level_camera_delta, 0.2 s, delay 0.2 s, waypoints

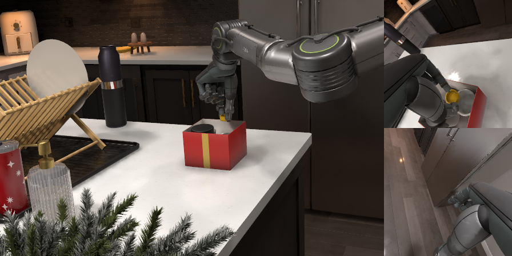R 1148 296 1815, 0 100 0, -34 0 94, 114, tips 18 -13 147, 25 124 148, 5 125 149, -15 125 145, -33 123 122. L 63 351 1329, 0 100 0, 34 0 -94, 14, tips 19 -33 148, 18 -77 149, 8 -53 75, -12 -51 66, -26 -50 60. Camera 479, -2 28 96, 100 7 0

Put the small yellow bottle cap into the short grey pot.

R500499500500500500500 L500506500500501500486t501488497i501511497m500500501r500500500l500500500
